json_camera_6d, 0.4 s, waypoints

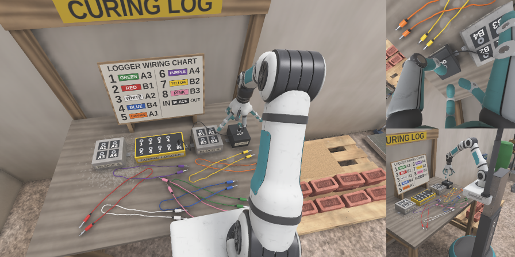R 226 -36 947, 0 64 77, -26 -74 62, 34, tips 0 -25 133, 113 -36 129, 14 20 132, -14 20 132, -113 -37 129. Base. Camera 896, 0 -64 -76
{"arm": {"position": [0.226, -0.036, 0.947], "rotation": [-0.965, 0.203, -0.164, -0.261, -0.740, 0.619], "gripper": 0.034, "thumb": [0.000, -0.025, 0.133], "index": [0.113, -0.036, 0.129], "middle": [0.014, 0.020, 0.132], "ring": [-0.014, 0.020, 0.132], "little": [-0.113, -0.037, 0.129]}, "base": [0.000, 0.000, 0.000]}

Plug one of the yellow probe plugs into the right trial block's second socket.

{"arm": {"position": [0.146, 0.039, 0.919], "rotation": [-0.948, 0.242, -0.205, -0.317, -0.725, 0.611], "gripper": 0.033, "thumb": [0.000, -0.023, 0.132], "index": [0.113, -0.037, 0.129], "middle": [0.014, 0.019, 0.132], "ring": [-0.014, 0.019, 0.132], "little": [-0.113, -0.037, 0.129]}, "base": [0.000, 0.000, 0.000]}
